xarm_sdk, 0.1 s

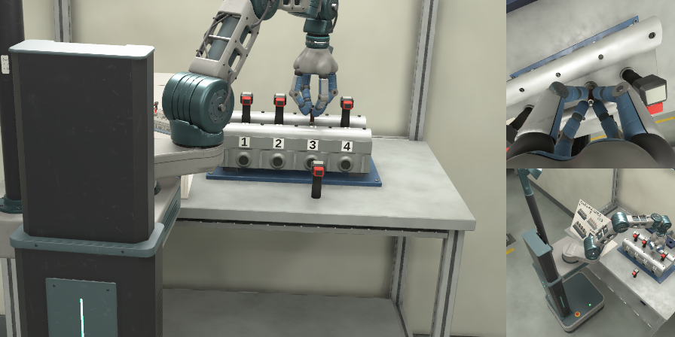R 541 -374 168, 0 0 -100, -89 -45 0, 18, tips 0 -18 157, 18 0 157, 0 18 157, -19 0 157. Base. Camera -1333 -370 660, 94 7 -33, 9 -100 4
arm.set_servo_cartesian([541.0, -374.2, 167.8, -179.9, 0.2, -63.5])
arm.set_gripper_position(94)
arm.move_thumb(0.0, -18.5, 157.2)
arm.move_index(18.3, 0.0, 157.1)
arm.move_middle(0.0, 18.2, 157.2)
arm.move_ring(-18.6, 0.0, 156.9)
base.move(0.0, 0.0, 0.0)

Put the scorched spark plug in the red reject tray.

arm.set_servo_cartesian([541.0, -374.4, 164.7, -180.1, -0.2, -89.5])
arm.move_thumb(0.0, -17.7, 157.3)
arm.move_index(18.4, 0.0, 157.0)
arm.move_middle(0.0, 17.5, 157.1)
arm.move_ring(-18.7, 0.0, 156.9)
